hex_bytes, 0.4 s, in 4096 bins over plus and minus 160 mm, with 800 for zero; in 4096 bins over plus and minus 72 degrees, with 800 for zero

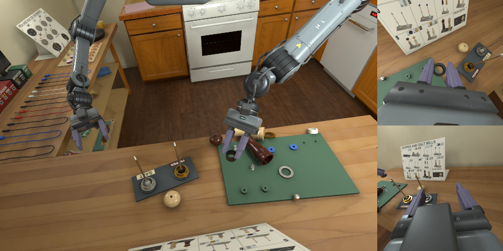R -382 499 451, 45 18 -87, -89 0 -46, 78. L 74 512 374, -40 71 -58, -83 0 57, 32. Base. Camera 686, -8 71 70, 99 11 0

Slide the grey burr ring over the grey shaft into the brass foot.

8008008008008008002B9AAECEF82075D8038ADFFF800800800
